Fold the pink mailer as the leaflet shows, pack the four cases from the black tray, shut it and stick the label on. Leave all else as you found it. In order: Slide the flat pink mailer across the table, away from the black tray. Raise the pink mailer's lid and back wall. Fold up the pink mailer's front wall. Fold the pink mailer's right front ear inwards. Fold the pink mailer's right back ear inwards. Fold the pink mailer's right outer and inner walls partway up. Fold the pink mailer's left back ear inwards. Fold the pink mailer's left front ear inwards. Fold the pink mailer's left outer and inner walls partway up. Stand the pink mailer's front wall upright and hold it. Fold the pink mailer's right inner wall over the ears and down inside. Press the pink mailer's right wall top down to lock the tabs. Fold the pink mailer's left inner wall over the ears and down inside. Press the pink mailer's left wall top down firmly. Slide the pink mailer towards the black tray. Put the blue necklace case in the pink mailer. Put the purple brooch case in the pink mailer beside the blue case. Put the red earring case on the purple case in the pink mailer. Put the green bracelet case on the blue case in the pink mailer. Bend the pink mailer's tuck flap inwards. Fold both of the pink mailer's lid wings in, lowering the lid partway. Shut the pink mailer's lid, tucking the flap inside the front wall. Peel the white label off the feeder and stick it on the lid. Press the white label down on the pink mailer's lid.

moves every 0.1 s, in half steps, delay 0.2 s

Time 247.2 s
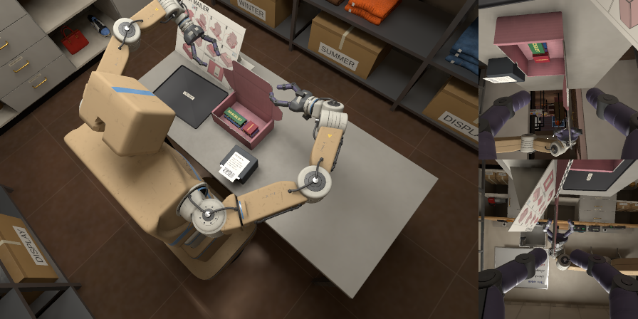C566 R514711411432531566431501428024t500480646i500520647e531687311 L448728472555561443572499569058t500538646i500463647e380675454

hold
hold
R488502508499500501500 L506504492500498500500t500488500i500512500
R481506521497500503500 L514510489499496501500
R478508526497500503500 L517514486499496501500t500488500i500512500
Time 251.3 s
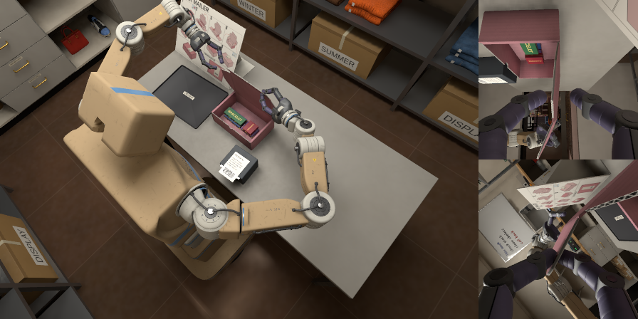C566 R502717411448518583458580457000t500491646i500505646e533698296 L454733469557561445569501573024t500521646i500480647e382679455

R495536491550500450500e493538493
R496536493550502450500e490544501
R497534494548502455500e488542508
R500532497547500456500
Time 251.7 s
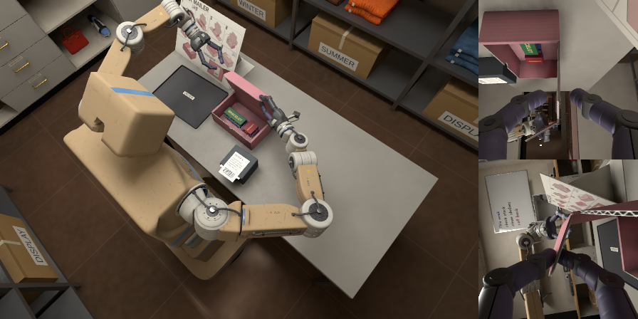C566 R500722410452504588491599490000t500491646i500505645e533705291 L454733469557561445569501573024t500521646i500480647e382679455

R501528499539500460500
R503524500532500467500
R503518500526500475500 L499496496
R503514500517500484500
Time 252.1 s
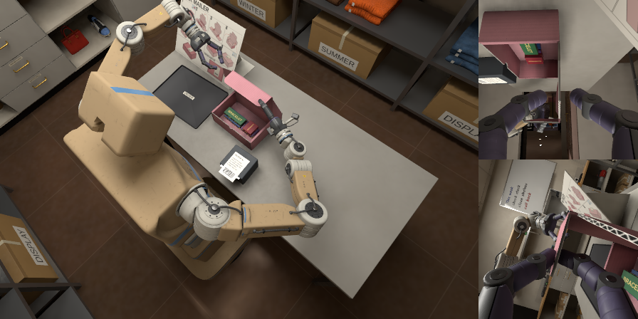C566 R500727410452491587521595522000t500491645i500505646e530712293 L454733469557561445569501573024t500521646i500480647e382679455

R501508499510500490500
hold
hold
hold
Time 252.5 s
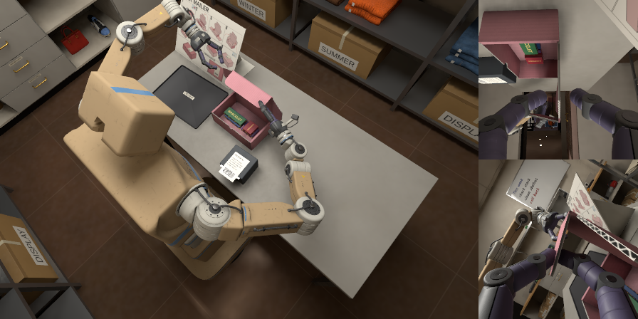C566 R500729410450485585531589533000t500492645i500505646e529716296 L454733469557561445569501573024t500521646i500480647e382679455

R501500499488500508500t500516492i500479489
R500498497478500518500t500503499i500496499
R497492497472500526500t500498500i500502500
R496486496468500530500t500496500i500503500
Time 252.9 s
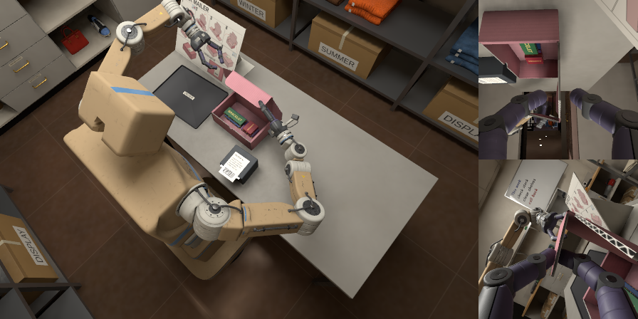C566 R500729410451488586527592529000t500491646i500505646e529715295 L454733469557561445569501573024t500521646i500480647e382679455

R497478494464500534500t500493499i500510499
R500474494459500538500t500489499i500514500
R504472493456500541500t500490499
R510472490456500541500t500493499i500507501
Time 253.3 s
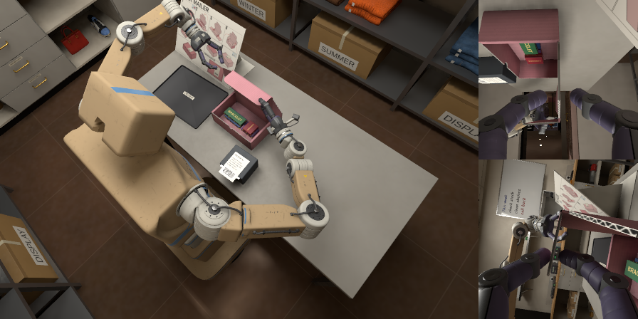C566 R500726409453498588504600505011t500483646i500510646e531711292 L454733469557561445569501573024t500521646i500480647e382679455

R519474485461500537500t500496500
R526476478465500533500t500502501
R532472458465502533500t500505500
R536472444462504533500t500505500
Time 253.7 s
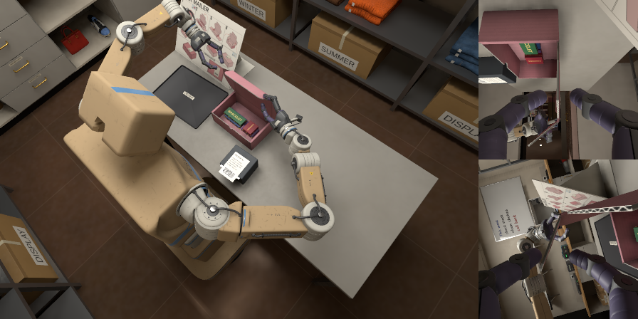C566 R504722407452511587475594475029t500474645i500519646e533704289 L454733469557561445569501573024t500521646i500480647e382679455

R532486456460508530500t500503500
R530502474457514530500e502468490
R532510484454516530500e504470507
R533512485454518530500e505474514
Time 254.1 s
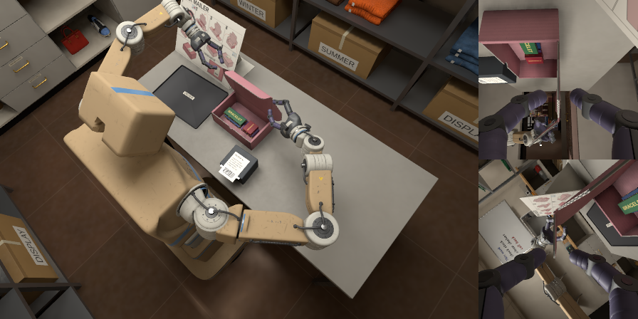C566 R511719398452524585453574452024t500479646i500520646e533697281 L454733469557561445569501573024t500521646i500480647e382679455

R532512487455518528500e505472520
R529514487457516527500e503476527
R527520491454518527500e503480538
R520526498454518527500e499478548
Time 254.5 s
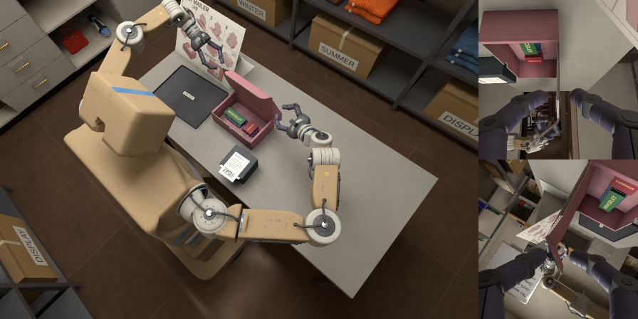C566 R519723395456542579432542440024t500480646i500520646e534691282 L454733469557561445569501573024t500521646i500480647e382679455

R514534506455518526500
R510538510458518523500
R504526507471512513500
R499508501
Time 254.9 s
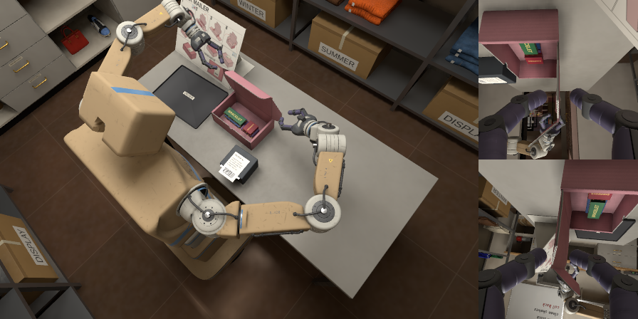C566 R523730395456557569419507442024t500480646i500520646e534687290 L454733469557561445569501573024t500521646i500480647e382679455

hold
hold
R493508510501496499500 L506508486501502499500
R485518522501492499500 L516520476
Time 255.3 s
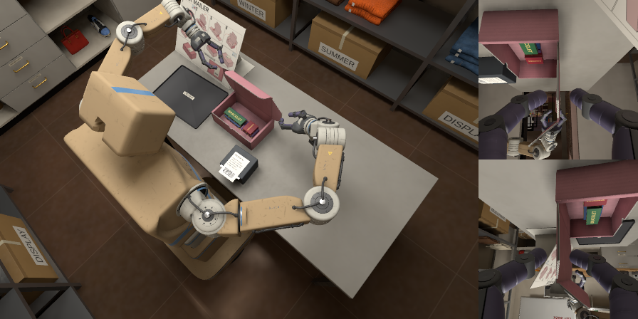C566 R524733395456562565417499445024t500480646i500520646e534686295 L454733469557561445569501573024t500521646i500480647e382679455

R482522528501490499500 L519524474501502499500
R482520525501490499500 L518520472
R484516518 L512516478501500499500
R488510508 L508508485
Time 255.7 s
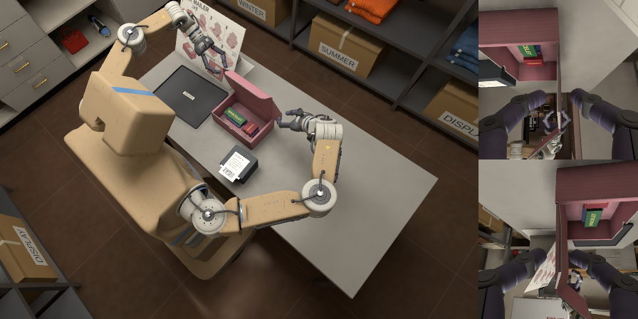C566 R521737400452561563420500440024t500480646i500520646e533687301 L458737465556561445570500572024t500521646i500480647e382681455

R494504503 L503502489
R497498500
hold
L497498497
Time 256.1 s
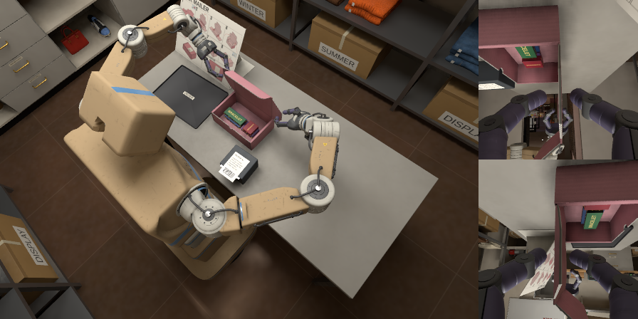C566 R520739402451561562421500438024t500480646i500520646e533688304 L460739463557561445570499572024t500521646i500480647e382683455

Rt500505500i500495500 Lt500495500i500505500
hold
Rt500505500i500495500 Li500505500
Rt500505500i500495500 Lt500495500i500505500
Rt500505500i500495500 Lt500495500i500505500
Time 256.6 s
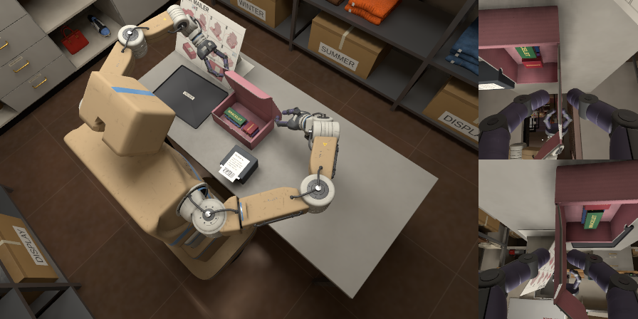C566 R520739402452561562421500439016t500484646i500516647e533688304 L460739463557561445570499572016t500516646i500484647e382683455

Rt500505500i500495500 Li500505500
Rt500505500i500495500 Lt500495500i500506500
Rt500505500i500495500 Lt500495500i500505500
Rt500505500i500495500 Lt500495500i500506500
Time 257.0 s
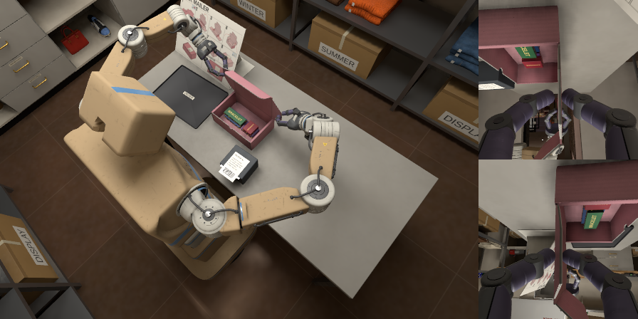C566 R520739402452561562421500439005t500489646i500511647e533688304 L460739463557561445570499572006t500511646i500489647e382683455

Rt500503499i500494498 Lt500499500i500502499
Rt500511494i500482490 Lt500492496i500514493
Rt500519488i500471481 Lt500483490i500526484
R497498497501502499500t500522487i500468479 L497498494500498500500t500478486i500532478
R496498496501516499500 L495500491500486500500t500479487i500531479
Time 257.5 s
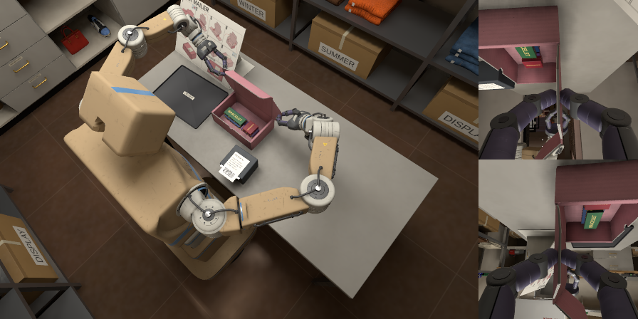C566 R520739402452561562421500439000t500493646i500508646e533688304 L460739463557561445570499572000t500508646i500493647e382683455

R493498493500530500500 L492500488500470500500t500479488i500532480
R485498490500540500500 L485500484500456500500i500531480
R482498490500546500500 L482498481500446500500
R481498488500546500500 L481498477500442500500e398542500
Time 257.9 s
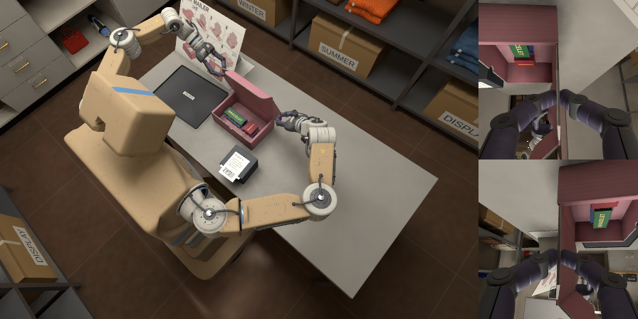C566 R519739402462562569413501451000t500494645i500507646e534691299 L460739462564562454559499581000t500507645i500494646e372687458

R479496490500540500500 L484498474500448500500e424520492
R478496491500540500500 L488498470499450499500
R476496492500540500500 L491498467499450499500
R476498495501540501500 L494498467497450500500
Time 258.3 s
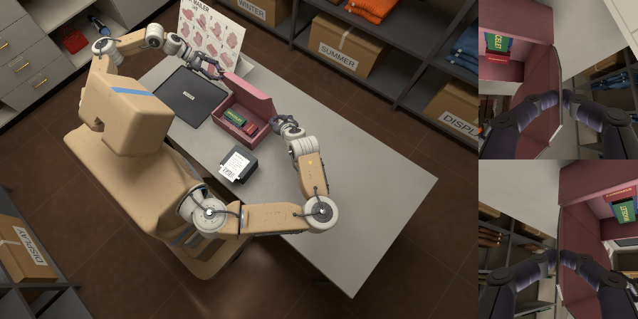C566 R515739400486562577402501481000t500494645i500507646e534694291 L457739458577562483522499598000t500508645i500494645e350696458

R476498495500538500500 L498498469497452500500
R475498496500536500500e493482556 L501500469500458500500t500478487i500530481
R475498499500532500500 L502498470500466500500
R477496502500520500500 L504498475499480499500
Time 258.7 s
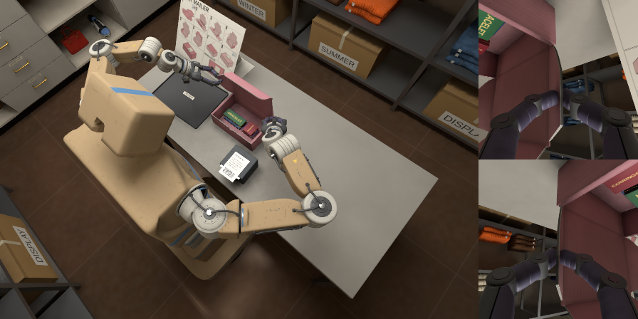C566 R511739399508562578401500510000t500494645i500507646e534694295 L456739452578562511486500599000t500508646i500494645e347698457

R477496505500510503500 L505496476497490500500
R477498505501510510500 L506498475490490498500
R477498505502514517500 L508498476483486497500
R479498506504516521500 L509498478480486497500
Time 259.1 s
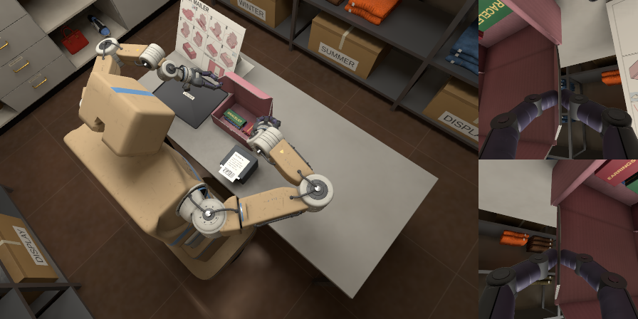C566 R507739400518561577403498524000t500494645i500507646e533690305 L456739448576561521472502596000t500507645i500494645e353698458

R479498509504516521500 L512498478479486495500
R480498511504516521500 L515498478478484494500
R481498512505518523500 L515498481478482494500
R480498514505518526500 L518498481476482495500
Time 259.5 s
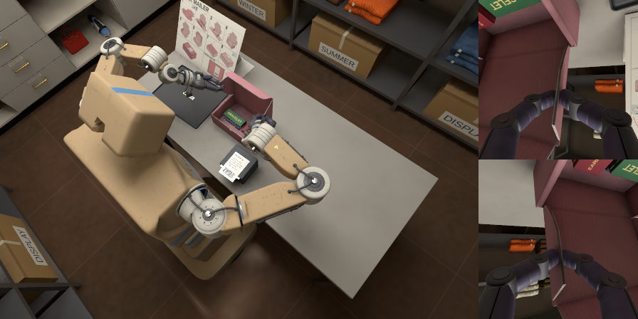C566 R503739401518561577408483535000t500494645i500507646e531690311 L458739444576561521461517591000t500507645i500494646e358698458

R481500512505518523500 L516500482476482495500
R483504502504510516500 L505504482486490497500
R483510491503502506500t500519489i500467478 L493510481494498497500t500481489i500533479
R479516484503500500500 L485518478500500497500
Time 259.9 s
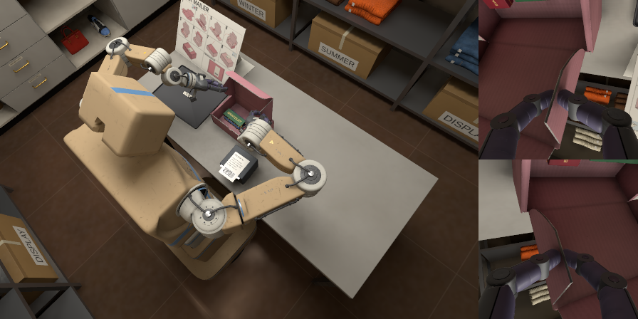C566 R500739404518561577418467546000t500495644i500508647e529690316 L461739441576561521451534580000t500506644i500493647e363698458

R475524479503500500500 L481524477500500497500
R477530478504500502500 L479532475500502497500
R477534478506498500500 L481536477502502496500
R479536481504498499500 L485538478502502496500t500482491i500534478
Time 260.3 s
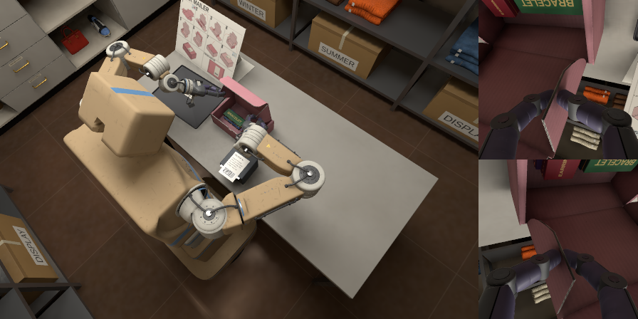C566 R496743401519559579418464546000t500495644i500509647e529693317 L458743437578558522451536580000t500505644i500492647e362701458

R482536484503498497500 L486538483502502496500
R486538485502494493500t500517491i500466478 L488538487506506497500
R489536486500490489500e502560438 L487538493511510500500
R496532484499488484500e498554433 L489534497516512502500
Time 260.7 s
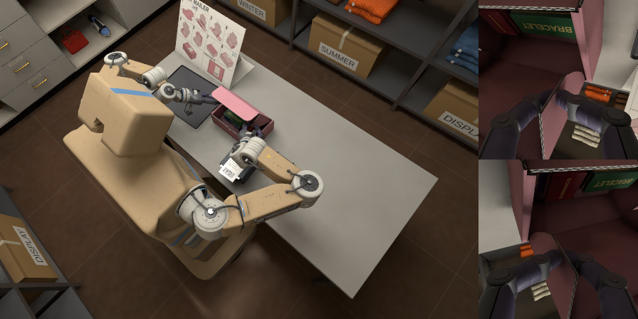C566 R492750397519555581418464544000t500496643i500509647e529703313 L454750433580555522453536581000t500505644i500492647e354711455

R499524487498488483500i500465477 L490528498517512500500
R502514493500492489500 L494516500511508500500
L497508500506504500500
R501500499 Lt500484491i500535476
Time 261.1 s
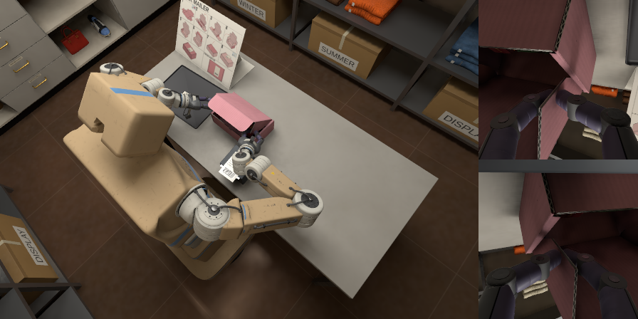C566 R492756394519554582412474538000t500496644i500509647e529714301 L451756433582553522458527587000t500504644i500492647e344720450

hold
R500500500497494494500t500513494i500472483
R500496500492476471500t500504498i500490495
R499494501490460452500t500499500i500501500
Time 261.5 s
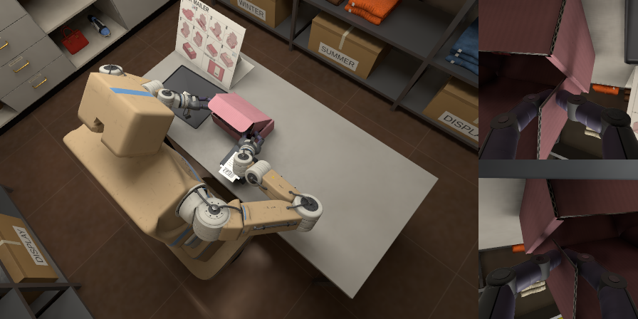C566 R492757394519553583411474537000t500496644i500509647e528716299 L451756433582552523459526587000t500505644i500492647e343722449

R494494497493460463500t500497500i500503500
R489496491495466486500t500495500i500504500
R486496483493468498500t500482501i500516499
R487494477490468501500t500473500i500523498
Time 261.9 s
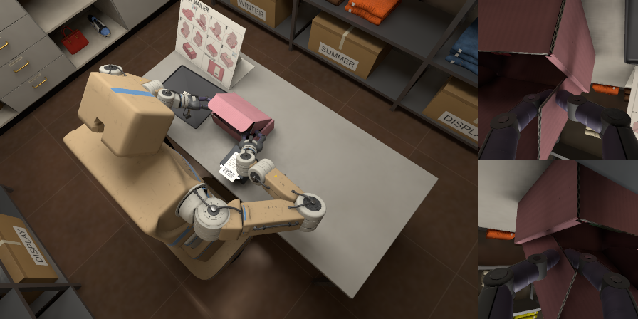C566 R491756394512554584401500514004t500492645i500512648e530712298 L451756433582552523459526587000t500504644i500492647e343722449

R494492473484466501500t500472499i500517499
R507486469480468499500t500483500
R524458461482468498500t500499501i500502500
R529428458487468498500t500506501e506420451 Lt500485492i500536475
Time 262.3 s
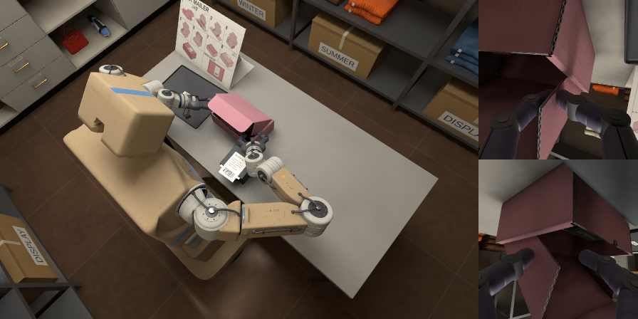C566 R489755389491561579401500489051t500464645i500531646e533704293 L451756433582552523459526587000t500504644i500492647e343722449

R509410478492466497500t500507501e502422479 Le508494503
R483404505493464498500
R464416531493464498500
R452434551496466501500
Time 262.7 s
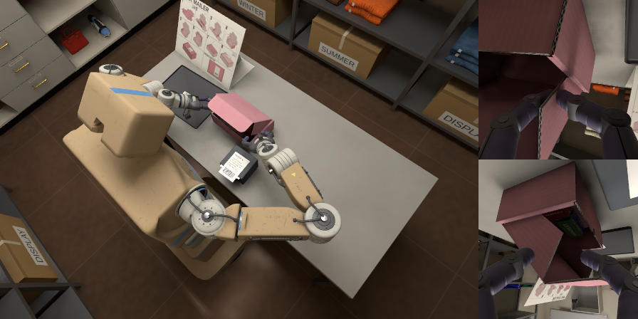C566 R491740383475567569406500465048t500467646i500531646e534688285 L451756433582552523459526588000t500505644i500492647e343721449

R443460568498468504500
R437480579500470506500
R438492580500474506500 Lt500485493i500536474
R438494580500476506500e465494602
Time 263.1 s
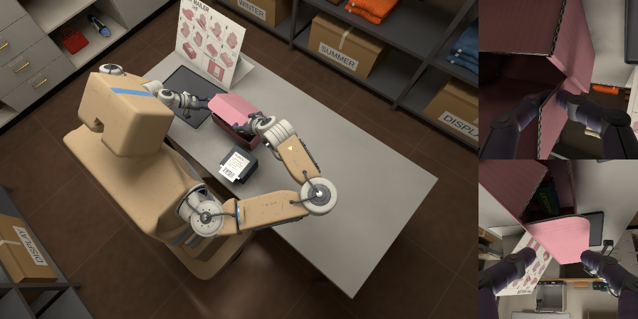C566 R480729395457569559418497443047t500468646i500531646e533679300 L451756433582552523459526587000t500505644i500492647e343721450

R435500580501480504500e456494599
R434510576503484503500
R433522572501492501500
R436530563
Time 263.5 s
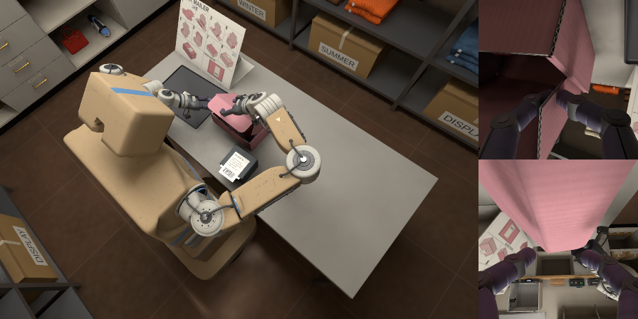C566 R466729412445567550429494430047t500468646i500531646e526678322 L451756433582552523459526587000t500505644i500492647e343721450

R462526536
R487518510
R502508496
R502502496
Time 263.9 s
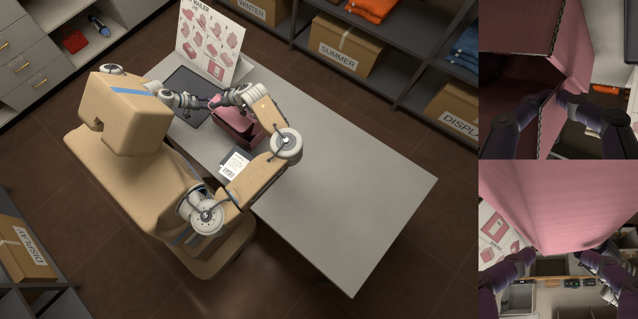C566 R456735424444567548431494428047t500468646i500531646e516681337 L451756433582552522459526587000t500505644i500492647e343721450

Ri500499500
hold
hold
hold
R503498497 Lt500486493i500537473
